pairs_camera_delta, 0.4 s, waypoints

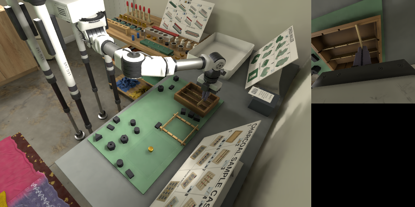R 260 -30 951, -2 70 72, 73 50 -47, 2. Base. Camera 1526, 2 -69 -72

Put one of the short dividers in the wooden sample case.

position x=-1 y=+7 z=+7 rotation rx=-0.1 ry=-0.4 rz=+0.3 grip=-2 | base forward=+0 left=+0 turn_left=+0.0
